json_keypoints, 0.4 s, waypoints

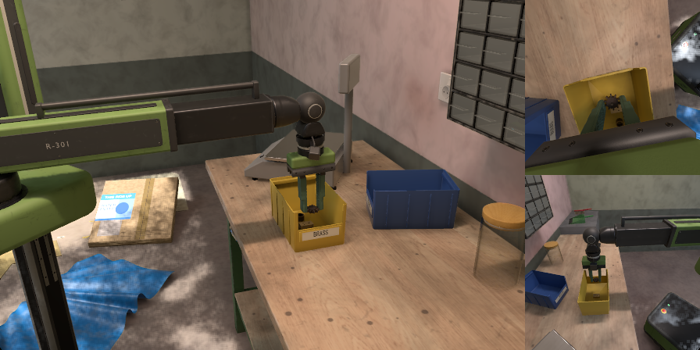R 487 577 853, 1 1 -100, -62 -78 -2, 32. Camera 1076 -394 1423, -56 73 -39, 80 59 -4
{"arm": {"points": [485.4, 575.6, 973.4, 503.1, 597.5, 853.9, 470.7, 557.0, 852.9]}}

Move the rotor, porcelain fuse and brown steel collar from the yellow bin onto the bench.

{"arm": {"points": [576.3, 505.0, 968.2, 591.1, 522.3, 848.5, 565.0, 489.5, 847.9]}}
